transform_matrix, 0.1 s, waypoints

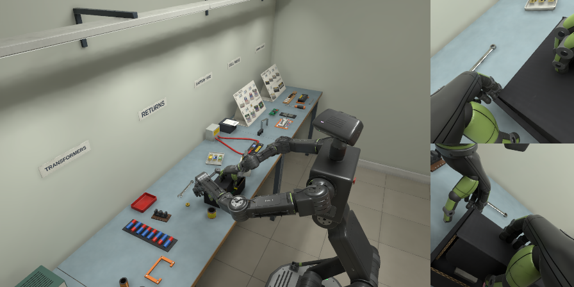R 551 13 122, 16 0 -99, 99 2 16, 63, tips 15 9 124, 21 85 125, 5 88 125, -13 83 122, -27 80 109. L 631 108 67, -25 -20 -95, -89 44 14, 65, tips 15 -7 124, 21 -86 126, 4 -87 125, -12 -87 122, -28 -89 109. Base. Camera -52 1200 1185, 43 -74 -52, -87 -49 -1
right matrix: -0.021 0.987 0.158 0.551 1.000 0.021 0.004 0.013 0.000 0.158 -0.987 0.122; gripper: 0.063; thumb: 0.015 0.009 0.124; index: 0.021 0.085 0.125; middle: 0.005 0.088 0.125; ring: -0.013 0.083 0.122; little: -0.027 0.080 0.109
left matrix: -0.390 -0.886 -0.251 0.631 -0.875 0.442 -0.197 0.108 0.285 0.142 -0.948 0.067; gripper: 0.065; thumb: 0.015 -0.007 0.124; index: 0.021 -0.086 0.126; middle: 0.004 -0.087 0.125; ring: -0.012 -0.087 0.122; little: -0.028 -0.089 0.109
base: 0.000 0.000 0.000

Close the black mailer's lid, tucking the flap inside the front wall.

right matrix: -0.022 0.988 0.153 0.549 1.000 0.022 0.001 0.013 -0.003 0.153 -0.988 0.118; gripper: 0.048; thumb: 0.015 0.014 0.124; index: 0.021 0.079 0.125; middle: 0.004 0.082 0.125; ring: -0.013 0.082 0.122; little: -0.027 0.081 0.109
left matrix: -0.387 -0.889 -0.245 0.631 -0.878 0.437 -0.197 0.108 0.282 0.139 -0.949 0.067; index: 0.021 -0.086 0.125; little: -0.028 -0.089 0.110
